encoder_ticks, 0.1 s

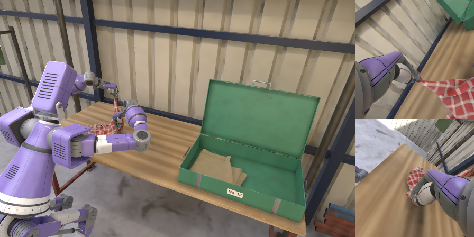R joints 114 51 -64 105 106 -76 -32, 497 -116 150, 0 0 -100, 10 99 0, 0, tips 15 45 122, 21 53 124, 4 54 124, -12 51 122. L joints 134 28 -71 94 64 -72 32, 635 2 297, 30 -3 -95, -80 54 -27, 0, tips 14 -57 119, 22 -46 124, 4 -49 125, -13 -47 122. Torso joints 264. Base. Camera -525 -976 947, 81 34 -48, 41 -91 4
3346,2632,1318,3246,3256,1185,1687,0,15,45,122,21,53,124,4,54,124,-12,51,122,3578,2364,1243,3113,2777,1234,2407,0,14,-57,119,22,-46,124,4,-49,125,-13,-47,122,264,0,0,2048

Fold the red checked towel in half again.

3371,2649,1337,3245,3259,1171,1718,0,17,51,119,20,49,123,4,52,123,-12,52,122,3587,2372,1251,3110,2784,1226,2398,0,20,-83,101,18,-26,113,5,-37,118,-13,-47,122,264,0,0,2048
